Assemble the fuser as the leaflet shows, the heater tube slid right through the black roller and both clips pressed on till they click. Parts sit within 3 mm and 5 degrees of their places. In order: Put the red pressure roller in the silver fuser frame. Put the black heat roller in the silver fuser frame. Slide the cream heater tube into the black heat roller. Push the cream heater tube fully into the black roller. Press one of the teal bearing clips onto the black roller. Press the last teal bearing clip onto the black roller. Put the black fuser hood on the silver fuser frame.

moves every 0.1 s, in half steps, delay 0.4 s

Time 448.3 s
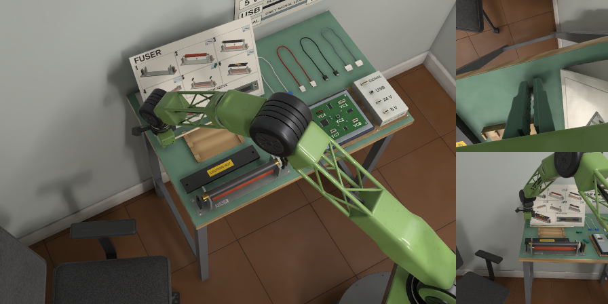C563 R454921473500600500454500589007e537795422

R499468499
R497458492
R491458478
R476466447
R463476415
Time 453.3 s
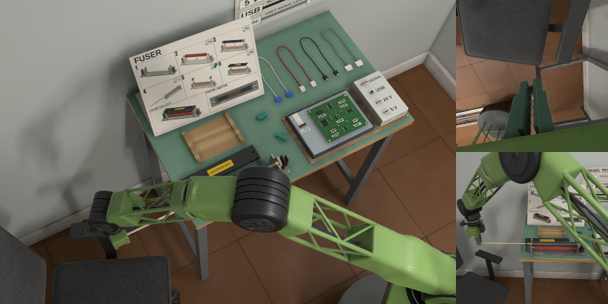C563 R424912387499600500454500589006e522789370

R583498543
R584500542
R584498545
R584498542
R582498542
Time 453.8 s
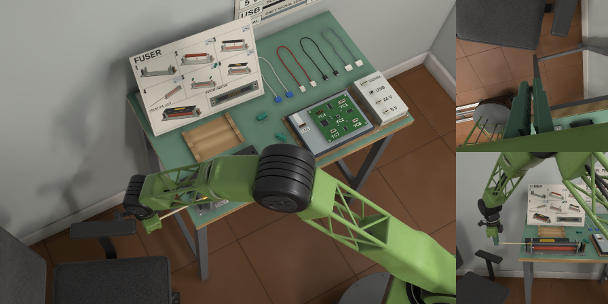C563 R446911398499600500454500589006e534775377

R574500538
R557500530
R540500519
R520500511
hold
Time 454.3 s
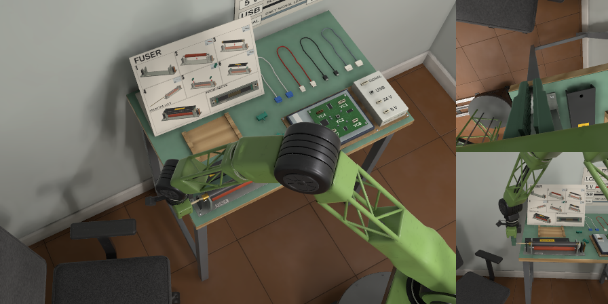C563 R468911409499600500454500589006e546765384

hold
hold
R506500503
R510500504
R510500504
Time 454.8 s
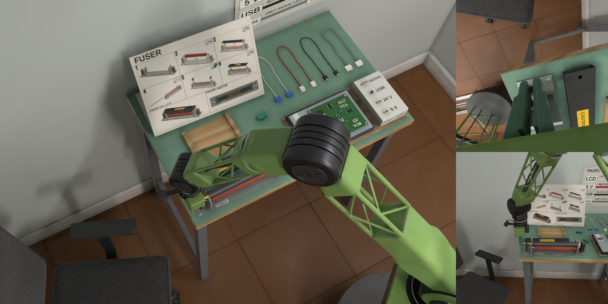C563 R478911414500600500454500589006e550762387

R507500504
R507500504
R507500504
hold
hold
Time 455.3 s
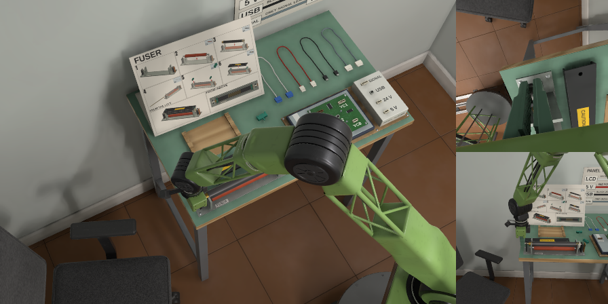C563 R479911415500600500454500589006e551761388

R501500501
R497500500
R499500501
R501500501
R506500503
R506500503
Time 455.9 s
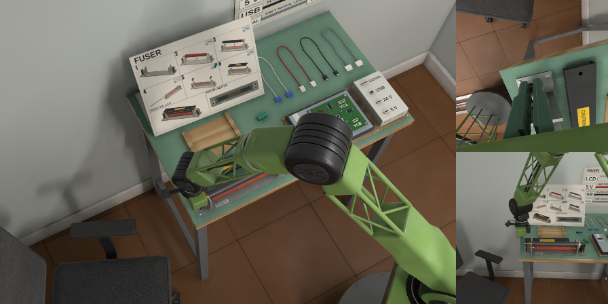C563 R479911415499600500454500589006e551761388

R504500501
hold
hold
hold
R500500500500500500510
